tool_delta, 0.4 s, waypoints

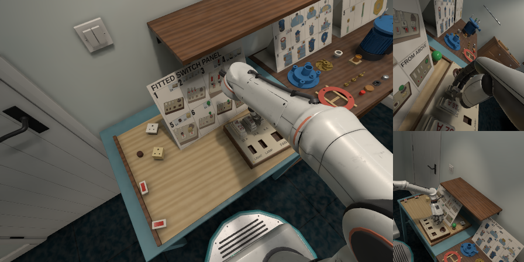R 209 606 432, 5 100 -3, 89 -3 45, 14, tips 21 48 175, 34 83 178, 9 84 177, -14 61 79, -31 59 72. Base. Camera 701, -8 85 51, 100 9 0

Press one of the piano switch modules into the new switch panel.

R498496479500500500501t500500500i500501500m500501500r500500500l501500500 B500500500
